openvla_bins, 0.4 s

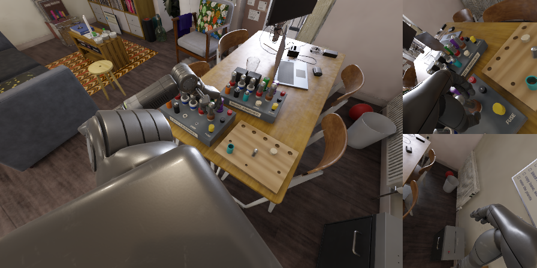R 597 40 113, 0 58 81, 85 -44 31, 96, tips 15 -12 123, 21 106 124, 4 106 125, -13 107 122, -28 104 102. L 41 -107 706, 0 57 82, -85 44 -30, 32, tips 15 -24 124, 24 -70 125, 6 -70 125, -10 -40 66, -21 -39 59. Base. Head 58 54. Camera 1452, 0 -58 -81

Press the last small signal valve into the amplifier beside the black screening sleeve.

129 128 128 128 128 128 255 128 128 128 128 128 128 128 128 128 128 128 128 128 128 128 190 170 117 128 128 128 84 128 128 128 128 128 128 128 128 128 128 128 128 128 128 128 128 128 128 128 128
